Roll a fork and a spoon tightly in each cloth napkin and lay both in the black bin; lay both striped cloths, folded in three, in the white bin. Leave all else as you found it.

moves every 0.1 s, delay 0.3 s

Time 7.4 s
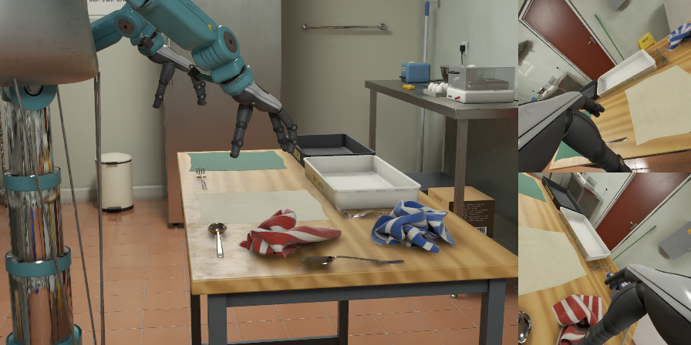C512 R505563603500600500586500550096t515488623i521606624m504606625e442474548 L458550689500600500413500450096t515512623i521394624m504394625e377517718

hold
R500499500 L500499500
Re501500498 Le502505500
Re503500497 Le503510500
Re504500496 Le504514499
Re504500496 Le505514499
R500501500e503500497 L500500500e504512499
Re503500498 L500500500e503508500
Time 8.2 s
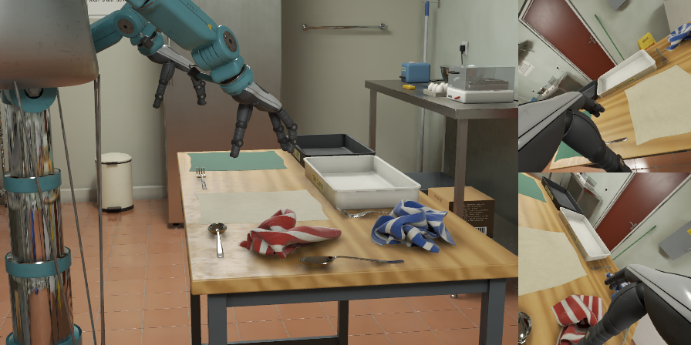C512 R505563603500600500587500550096t515488623i521606624m504606625e442474547 L458550689500600500413500450096t515512623i521394624m504394625e378520717

hold
hold
hold
hold
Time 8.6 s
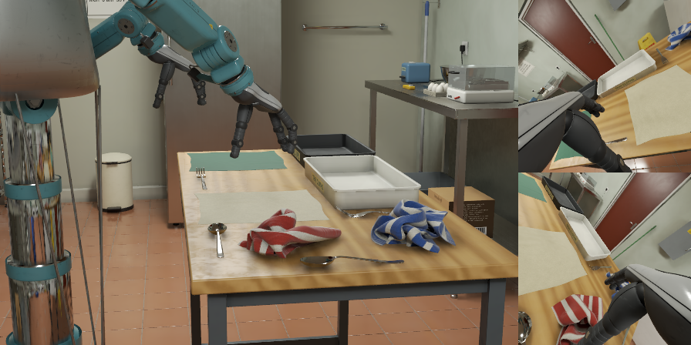C512 R505563603500600500586500550096t515488623i521606624m504606625e443474546 L458550689500600500413500450096t515512623i521394624m504394625e379524717

R506493511500494500500t500503501i500497501m500497500 L499493517500502500500t500497501i500503501m500503500e503497523
R512485520500487500500t500508501i500492501m500491500 L498485535500504500500t500492501i500508501m500509500e502496538
R516480524500485500500t500512501i500489501m500488500 L496481545500504500500t500488501i500511501m500512500e496496539
R515481524500485500500t500511500i500488500m500488500 L493482544500504500500t500488500i500512500m500512500
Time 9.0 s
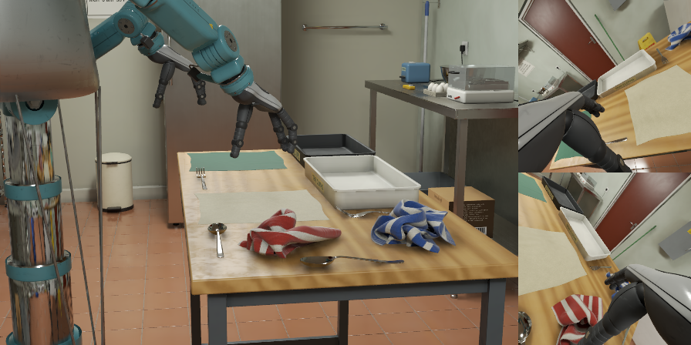C512 R506562604500600500585500553096t515488623i521605624m504606625e445473547 L458549691500600500413500451096t515511623i521395624m504394625e380524721

R514482524500484500500t500511500i500489500m500488500 L489481540500505500500t500489500i500511500m500512500
R514482524500484500500t500512500i500489500m500488500 L486481538500505500500t500488500i500511500m500512500
R514481525500484500500t500514500i500489500m500488500 L483481539500504501500t500487500i500511500m500512500
R515481525500484500500t500512500i500489500m500488500 L480482539500504501500t500497500i500501500m500501500
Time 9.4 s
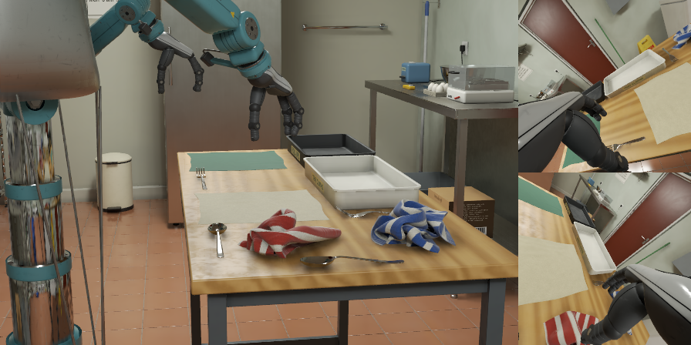C512 R512554614500600500571500570072t515503624i521590626m504591625e452472551 L455541709500600500410500457072t515497624i521410626m504410625e377522736

R515481525500484500500t500510500i500488500m500488500 L476482536500504500500t500489499i500506499m500503499
R514482524500485500500t500508500i500495500m500495500 L474483533500504500500t500498500i500505500m500504500e475491531
R514482524500485500500t500502500i500495500m500495500 L471483532501504500500t500497500i500505500
R514482525500485500500t500503500 L470484531501505501500t500498500i500502500m500501500
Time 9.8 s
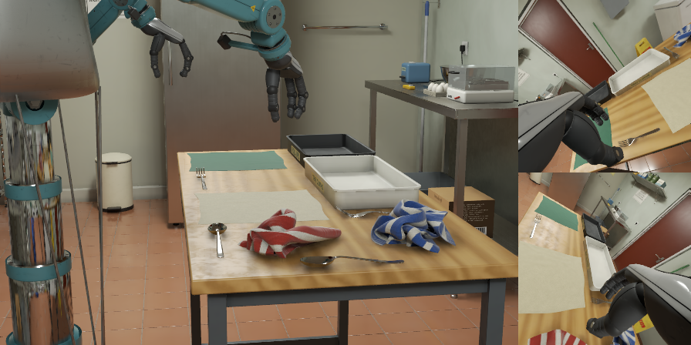C512 R519546625500600500553500585042t515518624i521575626m504575625e456479557 L447533726500600500407500463053t515486624i521418625m504418625e369520748

R515482525500484500500i500496499m500498499 L468485529500505501500t501487498i500507499m500503499
R514483523500485500500t500509498i500493498m500497499 L468486525500504500500t500498500i500502500m500501500
R508489514500491500500t500501500i500499500m500499500 L479491515500502500500t500504500i500498500
Ri500502501m500501501 L493496505
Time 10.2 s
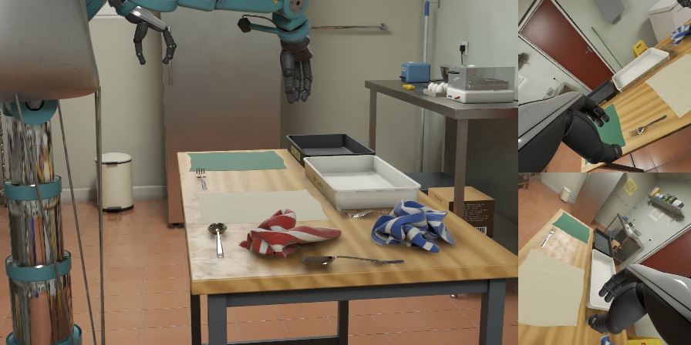C512 R525538635500600500532500595033t515522625i521570625m504570625e464486568 L434526739500600500405500469041t516480624i521425625m504422625e356515760

R501500499 L500499500
Rt500499500m500501500
L500501500
R500503501e499506500 L500505501e500504500
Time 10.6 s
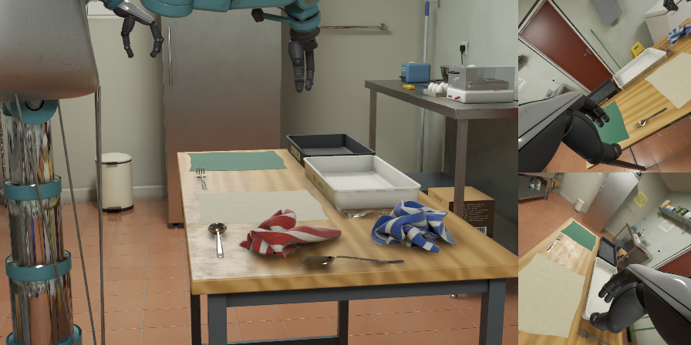C512 R527536638499600500525500597031t515524624i521570626m504570625e467487573 L429523743500600500404500471045t515483624i521423625m504423625e350513764

R500510500e498514501 L500510500e500510499
R500517500e498521501 L500517500e501518499
R500523500e498526501 L501522500e500523499
R500528500e498529502 L501527500e498525498
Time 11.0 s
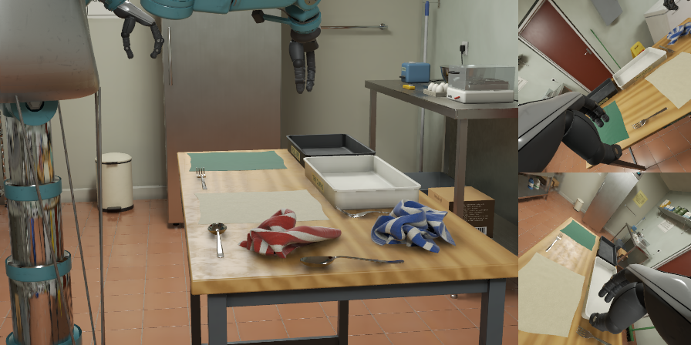C512 R527537639500600500525500597031t515523624i521570626m504570625e467489573 L429525743500600500404500471045t515483624i521423625m504423625e350514764

R500526500e498527502 L500526500e498524498
R500523500e499525501 L499523500e499523499
R500523500e499524500 L500522500e500523499
R500522500e499524500 L500522500e501522500
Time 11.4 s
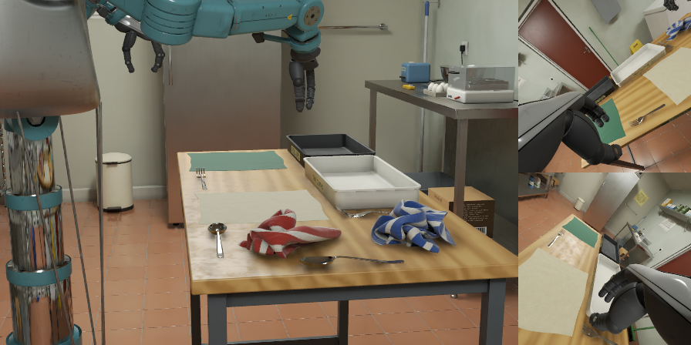C512 R527548638500600500525500597031t515523624i521570626m504570625e466501574 L429536743500600500404500471045t515483624i521423625m504423625e349524763

R500521500e500523500 L500522500e501522500
R500521500e500523500 L500522500e501522500
R500521500e500523500 L500522500e501523499
R500522500e500524500 L500521500e502523499
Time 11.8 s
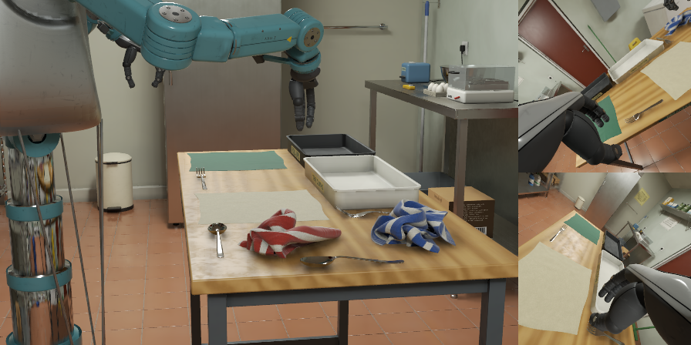C512 R527558638500600500525500597031t515523624i521570626m504570625e466511574 L429545743500600500404500471045t515483624i521423625m504423625e349534763

R500521500e500524500 L501521500e503524498
R500519500e500523500 L501520501500500501500e505524498
R500514500e501521499 L501516501e507522500
R500507500e500514499 L501508500e505514501
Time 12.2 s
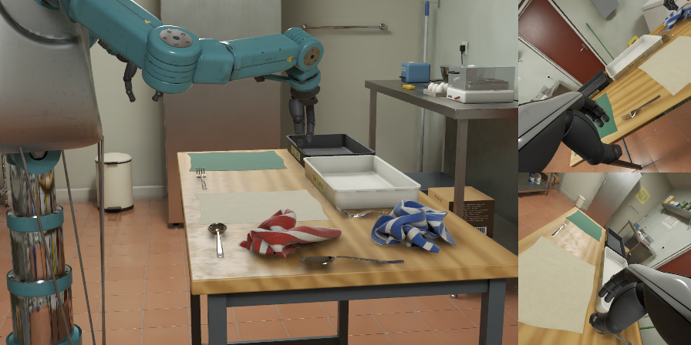C512 R527567638500600500525500597031t515523624i521570626m504570625e466521574 L429554743500600500404500471045t515483624i521423625m504423625e349544762

hold
L500500500
hold
hold
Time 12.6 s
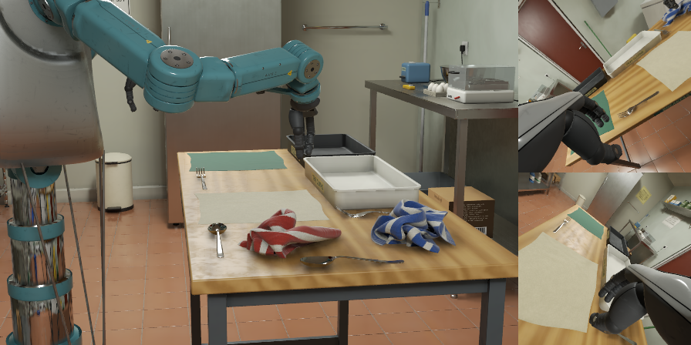C512 R527570638500600500525500597031t515523624i521570626m504570625e466527574 L430558743499600500404499471045t515483624i521423625m504423625e352550762

hold
B501496503
B502485509
B503470518
B505457526
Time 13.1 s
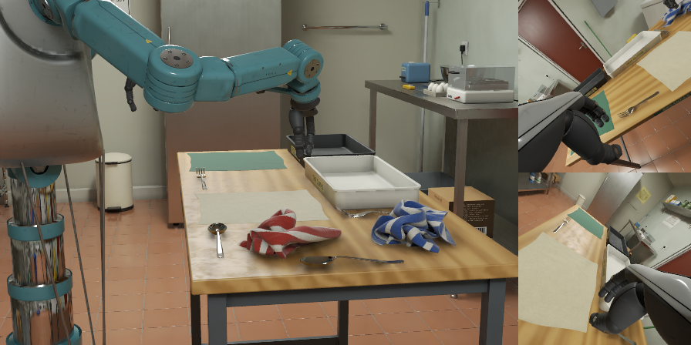C512 R527570638500600500525500597032t515523624i521570626m504570625e467527574 L430559743499600500404499471045t515483624i521423625m504423625e351550762

R502502497501500500500 B507448532
B508443535
B508442536
B508446533
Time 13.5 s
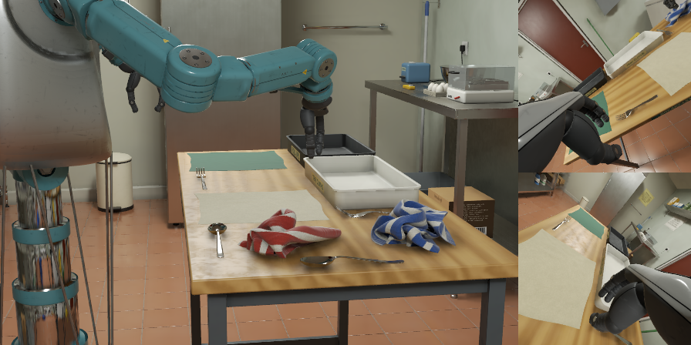C512 R537570636500600500519500598032t515523624i521570626m504570625e483527567 L433559735499600500406499465045t515483624i521423625m504423625e355550746

B506454528
B504465522
B503479514
hold
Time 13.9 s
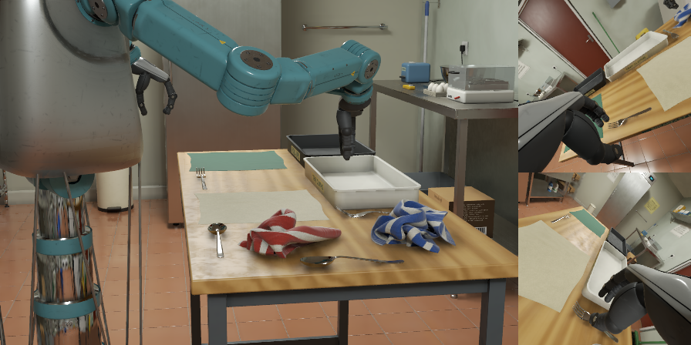C512 R555571634500600500509500600032t515523624i521570626m504570625e507527560 L441559721499600500410499456045t515483624i521423625m504423625e361550725

hold
hold
hold
hold
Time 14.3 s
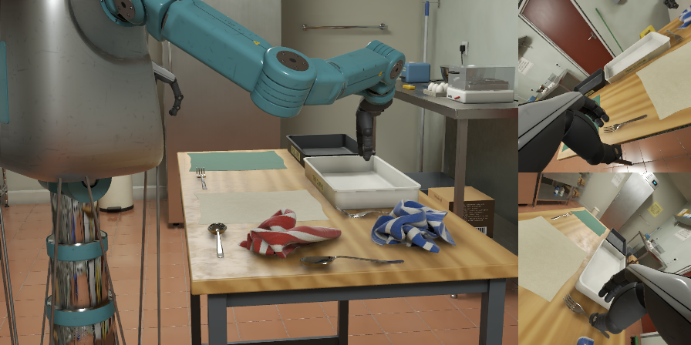C512 R560571634500600500505500600032t515523624i521570626m504570625e513527559 L444559717499600500412499452045t515483624i521423625m504423625e363550721

hold
hold
R507507506t500501500i500498500m500499500
R514516511t500502500
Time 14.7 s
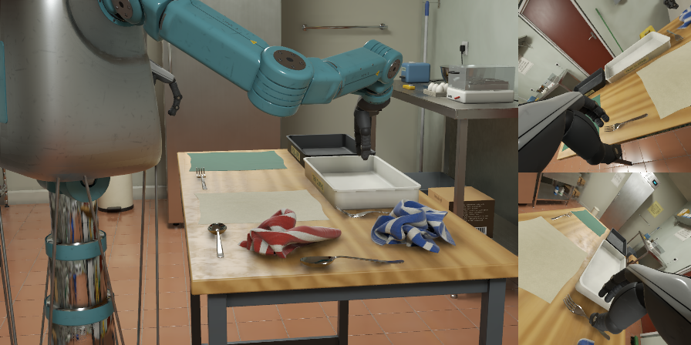C512 R560571634500600500505500600032t515523624i521570626m504570625e512527559 L443559717499600500412499453045t515483624i521423625m504423625e363550721

R516523514t501506499i500495499m500498500
R515526513t500501500i500499500m500499500
R512529511t500504499i500496499m500498499
R509531508t500499500i500501500m500499500
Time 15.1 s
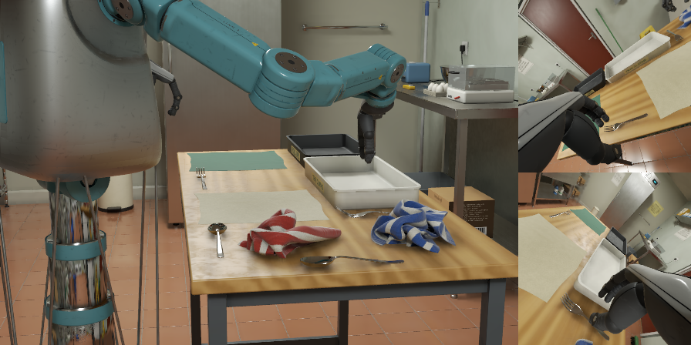C512 R563575637499600500505500600029t515525624i521568626m504570625e514529566 L443559717499600500412499453045t515483624i521423625m504423625e363550721

R507532506t500502500i500498500
R506531505t500505499i500497499m500498500
R504529503t500508499i500495499
R502527502t500497501i500503501m500500501
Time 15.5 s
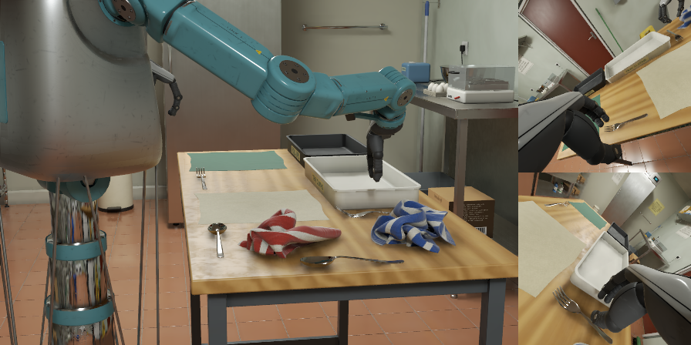C512 R568587641499600500505500600024t515527624i521566625m504568625e514533576 L443559717499600500412499453045t515483624i521423625m504423625e363550721

R501524501i500505501m500501500
R501519501m500501500
R501513500
R500508500
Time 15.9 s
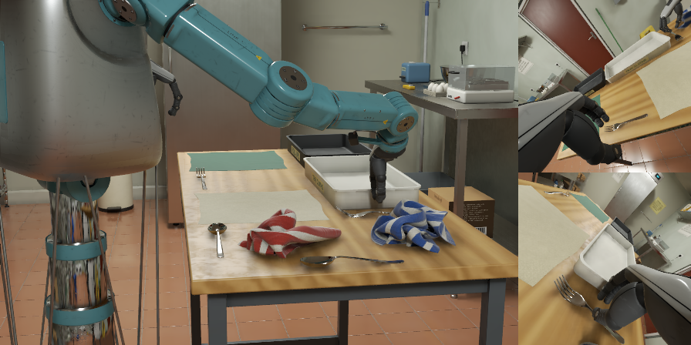C512 R570600642499600500505500600020t515530624i521565625m504567625e513535583 L443559717499600500412499453045t515483624i521423625m504423625e363550721

R500504500
hold
hold
Rt500504500i500498500m500498500
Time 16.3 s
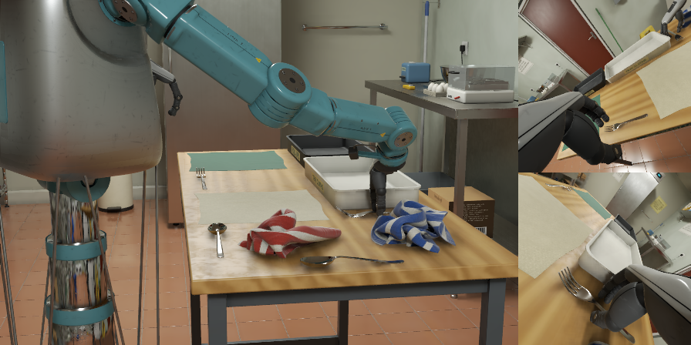C512 R570605643500600500505500600026t515526624i521567625m504568625e513536586 L443559717499600500412499453045t515483624i521423625m504423625e363550721

Rt500506500i500495500m500495500
Rt500506500
Rt500505500i500495500m500495500
Rt500504500i500495500m500495500
Rt500504500i500495500m500495500
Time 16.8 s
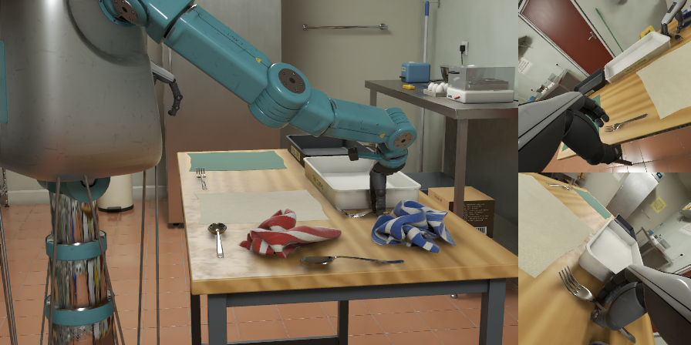C512 R570605643500600500505500600019t515531625i521564625m504564625e513536586 L443559717499600500412499453045t515483624i521423625m504423625e363550721

Rt500505500i500495500m500495500
Rt499505500i500495500m500495500
Rt499505500i500495500m500495500
Rt500502499i500498499m500499499
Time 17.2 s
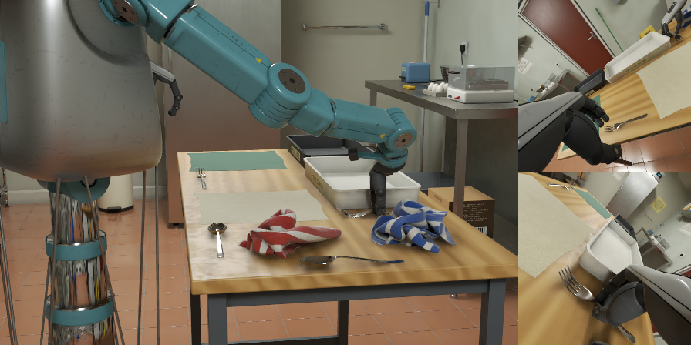C512 R570605643500600500505500600008t516536625i521558625m504558625e513536586 L443559717499600500412499453045t515483624i521423625m504423625e363550721

Rt501507497i500497498m500498498
Rt501512495i499494497m500497498
Rt501515495i499492497m500496498
Rt501513495
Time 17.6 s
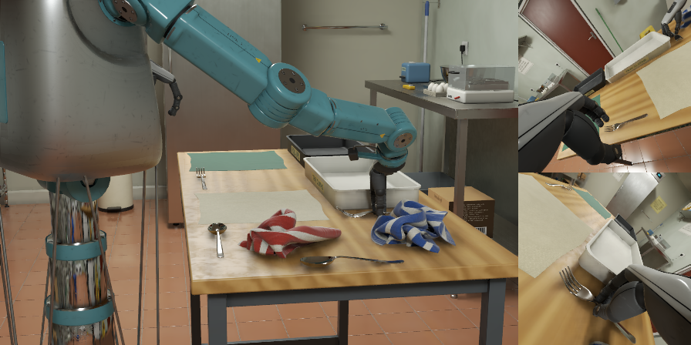C512 R570605643500600500505500600004t515537625i521555626m504556626e513536586 L443559717499600500412499453045t515483624i521423625m504423625e363550721

Rt501512496i500491497
hold
hold
R499494500
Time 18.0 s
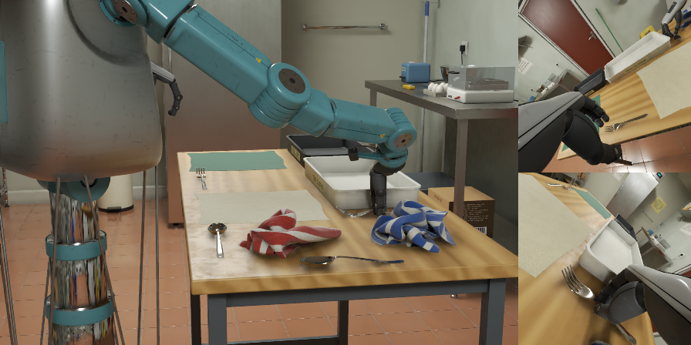C512 R570605642500600500505500600002t515539624i521556625m504556625e513536586 L443559717499600500412499453045t515483624i521423625m504423625e363550721

R498489500
R498486499
R498486500
R498486499
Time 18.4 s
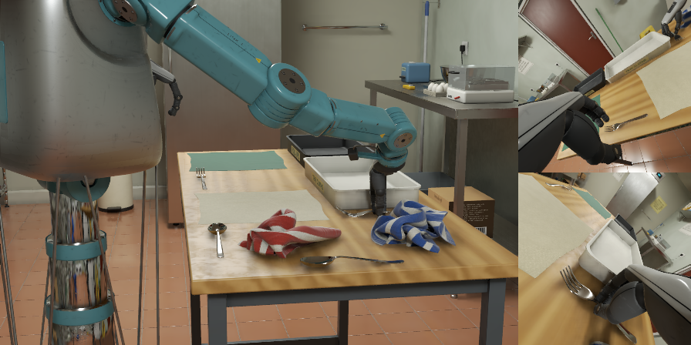C512 R570603643500600500505500600002t515539624i522555625m504556625e513536584 L443559717499600500412499453045t515483624i521423625m504423625e363550721

R498486500
R498485500
R497485500500501500500
R490481500500506500500
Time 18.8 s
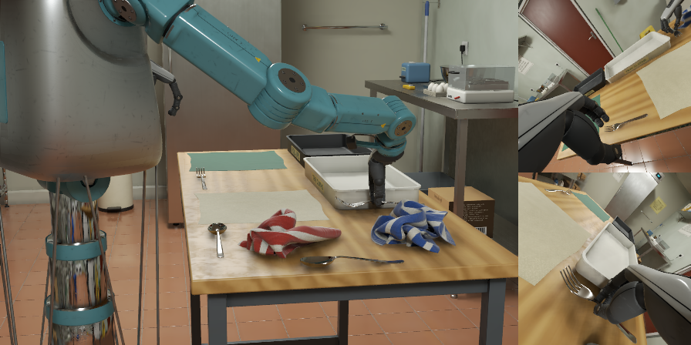C512 R569597642500600500505500600002t515539624i522555625m504556625e513535579 L443559717499600500412499453045t515483624i521423625m504423625e363550721

R482476501500513500500
R473476503500516500500
R468480506500517501500
R465485509500518501500
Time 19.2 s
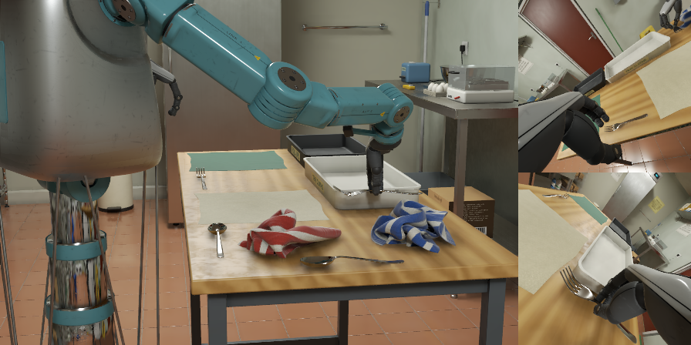C512 R566590642500600500511500599002t515539624i522555625m504556625e511535571 L443559717499600500412499453045t515483624i521423625m504423625e363550721

R463489510501518501500
R461492511501518501500
R461494512500519500500
R461497513500519500500
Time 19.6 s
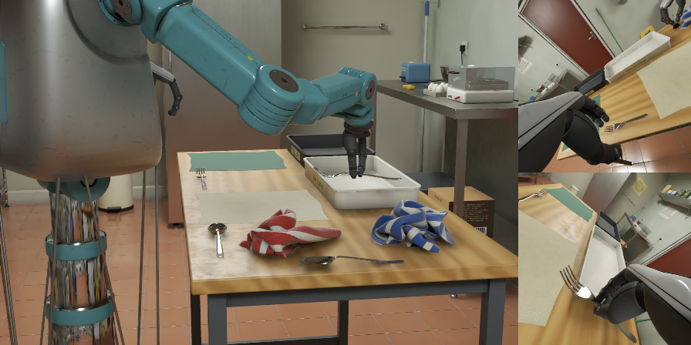C512 R552582645500600499536501593002t515539624i522555625m504556625e507536561 L443559717499600500412499453045t515483624i521423625m504423625e363550721

R462499513500519500500
R462502512500518501500
R463503512500518500500
R464505513500518500500
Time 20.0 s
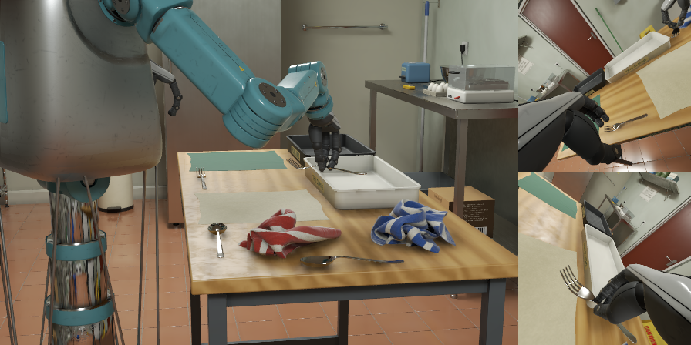C512 R536580650500600500560500580002t515539624i522555625m504556625e500544563 L443559717499600500412499453045t515483624i521423625m504423625e363550721

R464506513500518500500
R465508513500517500500
R467509513500517500500
R470510513500516500500
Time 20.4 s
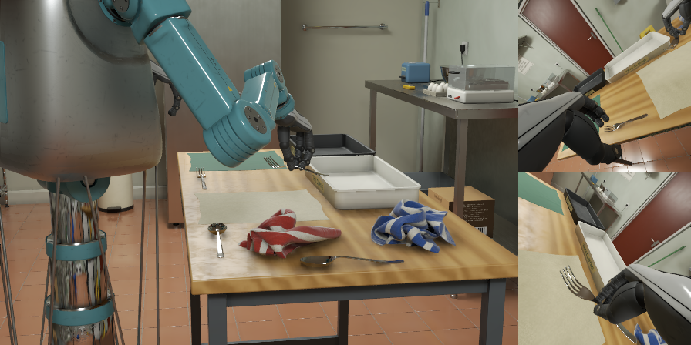C512 R520582656500600500579500562002t515539624i522555625m504556625e490554572 L443559717499600500412499453045t515483624i521423625m504423625e363550721

R471511512500515500500e477511523
R474513512500514500500
R476514511499513500500
R479515510499512500500
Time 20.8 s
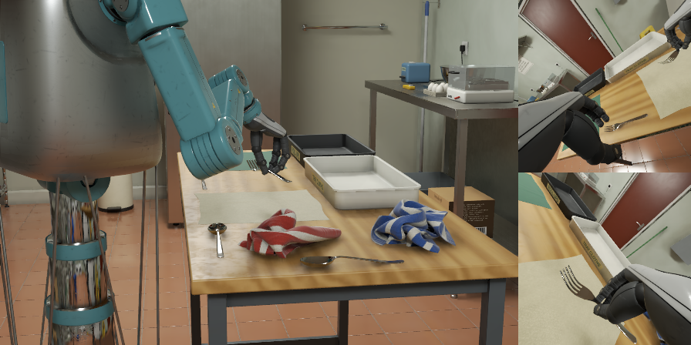C512 R507586662500600501591500541002t515539624i522555625m504556625e479560582 L443559717499600500412499453045t515483624i521423625m504423625e363550721

R482515510500512500500
R486516509500511500500
R489515507500509500500
R494510504
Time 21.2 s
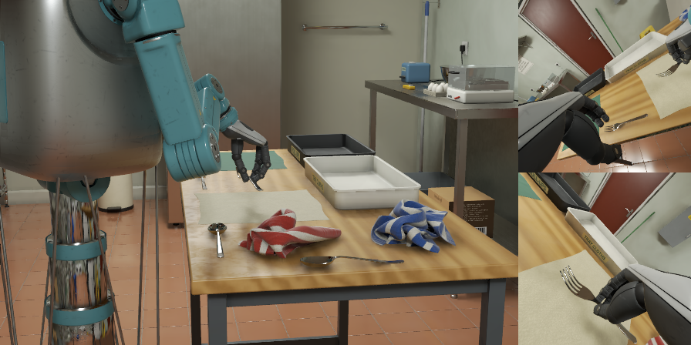C512 R497592666500600500597500522002t515539624i522555625m504556625e469563590 L443559717499600500412499453045t515483624i521423625m504423625e363550721

hold
R500500500500500500500
hold
R500500500
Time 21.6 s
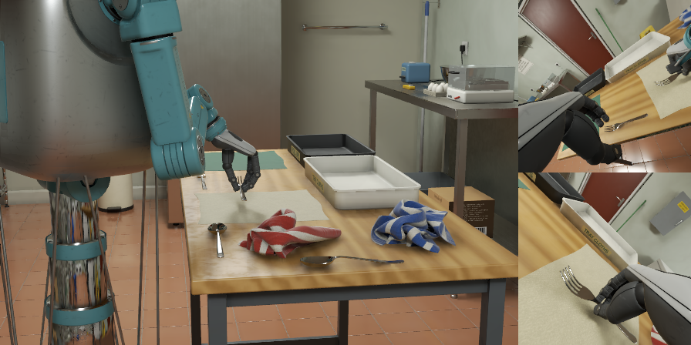C512 R493597669500600500599500512002t515539624i522555625m504556625e465563594 L443559717499600500412499453045t515483624i521423625m504423625e363550721

R500504500
R500508500
R500510500
R500510500
R500510500
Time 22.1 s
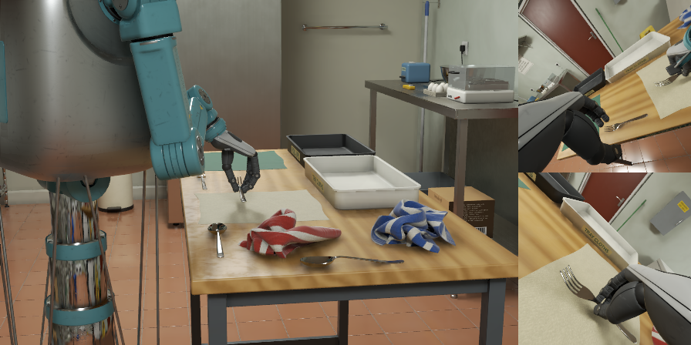C512 R493598669500600500599500512002t515539624i522555625m504556625e465564593 L443559717499600500412499453045t515483624i521423625m504423625e363550721

R501509500
R500506499
R500504500t501509497i499493497
Rt500503499i500498499m500499499
